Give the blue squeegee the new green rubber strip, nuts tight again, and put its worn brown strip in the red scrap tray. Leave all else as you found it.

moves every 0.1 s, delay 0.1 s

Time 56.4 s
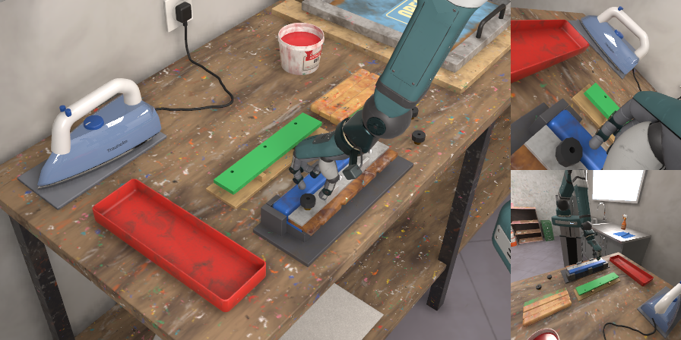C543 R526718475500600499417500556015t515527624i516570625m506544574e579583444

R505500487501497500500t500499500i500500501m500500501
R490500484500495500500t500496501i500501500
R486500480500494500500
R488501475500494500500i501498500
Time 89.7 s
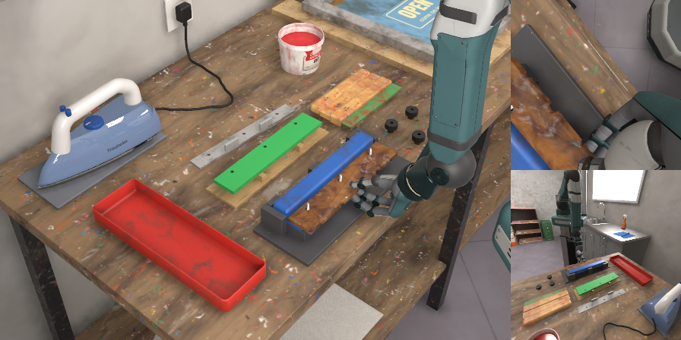C543 R547726484421528555528596492004t515539624i520559625m505558625e578595455

hold
R501499500503500503500
R501498499505500506500
R501497499506500507500
R500495499506500507500
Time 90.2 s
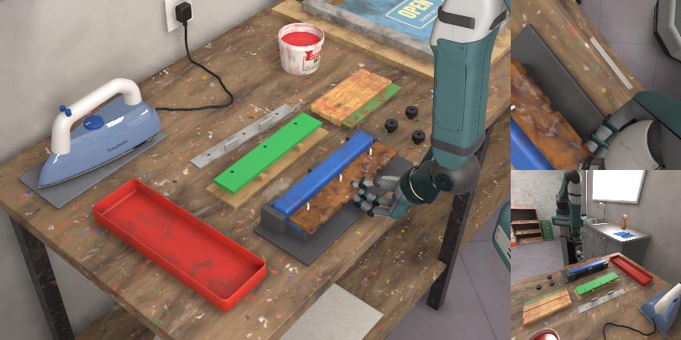C543 R547725484420522556523597496004t515539624i520558625m505558625e577597456

R500494500506500507500
R500493500506500506500
R500491499504500505500
R500489499
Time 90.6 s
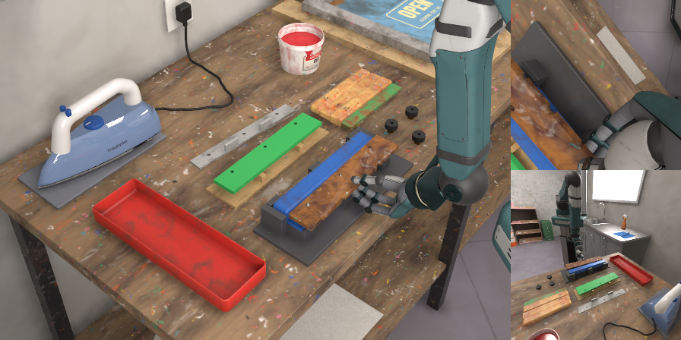C543 R547722484418510557514599503004t515539624i520558625m505558624e576601457

R500488500501500501500
R500488500501500501500
R500487500
R500488500
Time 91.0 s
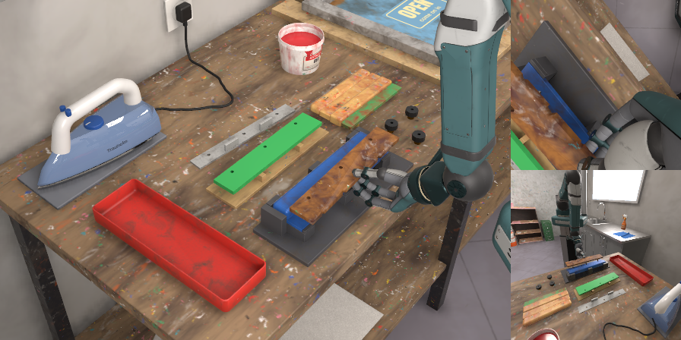C543 R547717483418507557512599505004t515539624i520558625m505557624e577597456

R500492500
hold
hold
hold
R499488499500499499500
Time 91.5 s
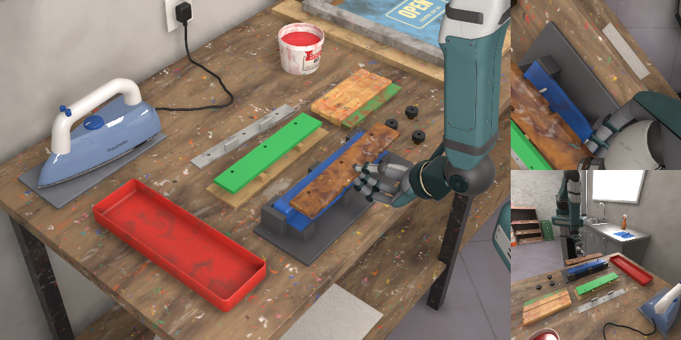C543 R547715483418507557512599505004t515539624i520558625m505557624e578594455

R496477499500498498500
R486473496501493494500
R475478493502488489500
R466485492502484486500
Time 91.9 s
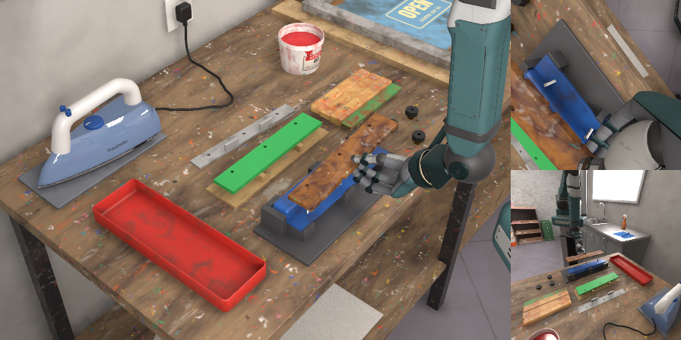C543 R545708483416510554516599506004t515539624i520558625m505557624e582586450

R463492491502482485500
R462496490502481485500
R461497490502481485500
R460497490502481485500t501519492i500487495
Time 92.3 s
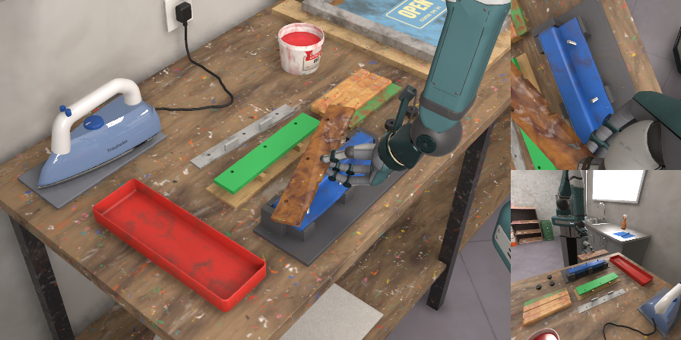C543 R528705478409530530535592517004t515539624i520558625m505557624e583578441

R460497490502480485500
R460497490501480486500
R460497489501480486500
R459497489501480486500
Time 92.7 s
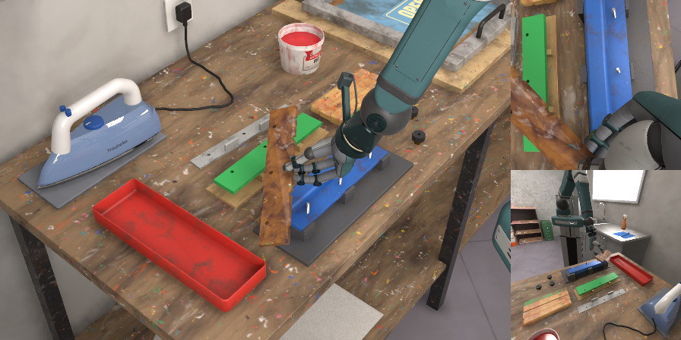C543 R514704473412546509546584529004t515539624i521558625m505558624e581578438

R459497489501480487500
R458497490500480487500
R458498490500480487500
R457498490500479488500
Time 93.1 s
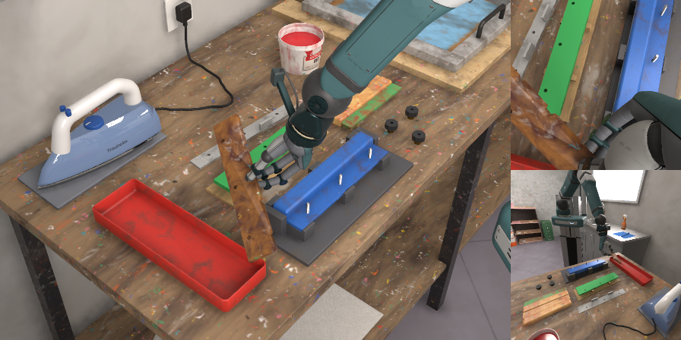C543 R498704468423562485551574544004t515539624i521558625m505558624e575583436

R457498489499479488500
R457498489499479488500
R457500489498479489500
R459506490498481490500
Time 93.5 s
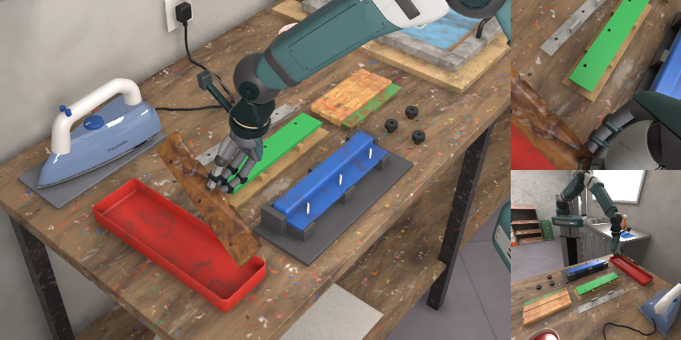C543 R481704463443574464549565558004t515539624i521558625m505558624e566595435

R463513491498483491500
R475520494499489495500
R487523496500494498500
R496515499
